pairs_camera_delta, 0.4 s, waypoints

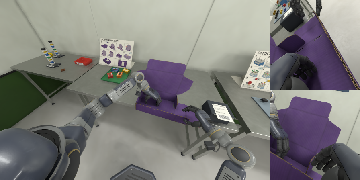R 295 149 526, -36 13 93, 7 -98 16, 42, tips 15 18 125, 21 75 126, 4 75 125, -12 76 122, -28 78 109. L 122 101 658, 1 73 68, -97 -15 17, 59, tips 15 -11 124, 21 -86 125, 4 -83 125, -12 -83 121, -27 -86 109. Base. Head 17 43. Camera 1336, 0 -74 -68

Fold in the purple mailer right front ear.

R: position x=-23 y=-45 z=+47 rotation rx=-1.6 ry=-1.5 rz=+0.2 thumb thumb_x=+0 thumb_y=+0 thumb_z=+0 ring ring_x=+0 ring_y=+0 ring_z=+0 little little_x=+0 little_y=+0 little_z=+0 | L: position x=-1 y=+12 z=+11 rotation rx=-0.4 ry=-0.4 rz=+0.7 grip=+2 thumb thumb_x=-1 thumb_y=-1 thumb_z=+1 index index_x=+0 index_y=+0 index_z=+0 middle middle_x=+0 middle_y=-2 middle_z=+1 ring ring_x=+0 ring_y=+0 ring_z=+0 little little_x=+0 little_y=+0 little_z=+0 | base forward=+0 left=+0 turn_left=+0.0
